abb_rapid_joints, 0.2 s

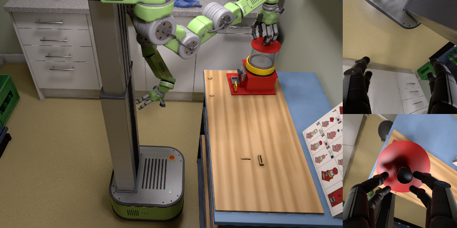R joints -38 48 48 12 50 -136 146, 558 164 1140, 3 -1 -100, 54 -84 2, 52, tips 18 -32 147, 18 37 147, -18 30 146, -18 -29 147. L joints -3 -49 54 20 147 64 -151, 0 258 611, -44 24 -87, -80 -55 25, 126, tips 18 74 147, 18 -74 147, -18 -74 147, -18 74 147. Torso joints 809. Base. Camera 175 -1184 1939, -2 71 -70, 100 4 1
T_ROB_R: MoveAbsJ [-37.5,47.7,47.9,12.2,49.5,-135.7,145.5], vmax, fine, tool0;
T_ROB_R: g_MoveTo 52.4;
T_ROB_R: Set_thumb [18.4,-31.6,146.5];
T_ROB_R: Set_index [18.4,36.8,146.6];
T_ROB_R: Set_middle [-18.4,29.7,146.3];
T_ROB_R: Set_ring [-18.4,-29.4,146.8];
T_ROB_L: MoveAbsJ [-2.8,-48.6,54.2,20.3,147.1,63.5,-151.0], vmax, fine, tool0;
T_ROB_L: g_MoveTo 126.1;
T_ROB_L: Set_thumb [18.4,74.0,146.6];
T_ROB_L: Set_index [18.4,-74.1,146.5];
T_ROB_L: Set_middle [-18.4,-74.1,146.5];
T_ROB_L: Set_ring [-18.4,74.1,146.5];
Set_torso [808.7];
Set_base [0.0,0.0,0.0];

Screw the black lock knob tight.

T_ROB_R: MoveAbsJ [-37.5,47.6,48.1,12.2,49.6,-135.7,145.6], vmax, fine, tool0;
T_ROB_R: g_MoveTo 44.3;
T_ROB_R: Set_thumb [18.4,-29.6,146.5];
T_ROB_R: Set_index [18.4,30.3,146.5];
T_ROB_R: Set_middle [-18.4,30.0,146.2];
T_ROB_R: Set_ring [-18.4,-29.7,146.1];
T_ROB_L: MoveAbsJ [-2.5,-48.6,54.2,20.3,146.9,63.4,-151.1], vmax, fine, tool0;
Set_base [-0.2,-0.2,0.0];
